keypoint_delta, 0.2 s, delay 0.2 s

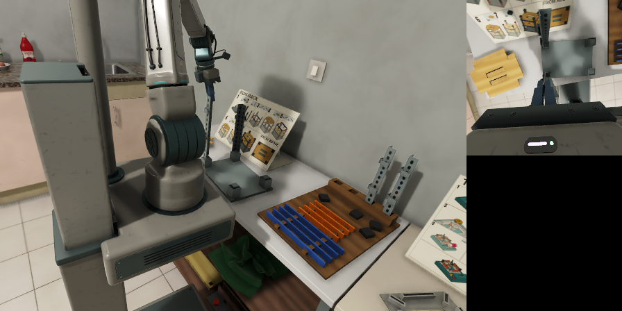R -54 288 1009, 22 97 14, 54 0 -84, 2. Base. Camera 604, 5 47 88, 99 -11 0

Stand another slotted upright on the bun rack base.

R500512500502499496497499504 B500500500
